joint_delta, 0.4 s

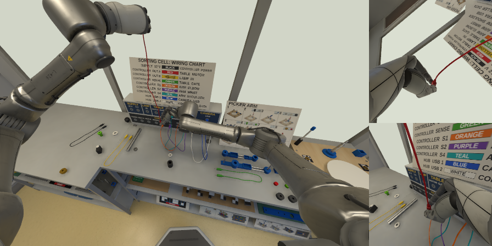R joints 56 27 -64 96 36 -46 87, 675 120 992, -12 63 -77, 98 18 0, 1, tips 16 36 134, 18 61 136, 7 47 80, -11 44 71. L joints 66 55 -33 121 38 -51 -38, 716 133 1448, 100 3 -4, -3 100 0, 0, tips 17 -40 135, 17 -62 136, 7 -49 68, -11 -47 60. Torso joints 797. Base. Camera 139 -2 1499, 72 -3 -70, -3 -100 0

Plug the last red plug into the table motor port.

R500500500500500500500499t504533485i506468482m500500496r500500497 Lt502484495i503518493m500500500 B500500500
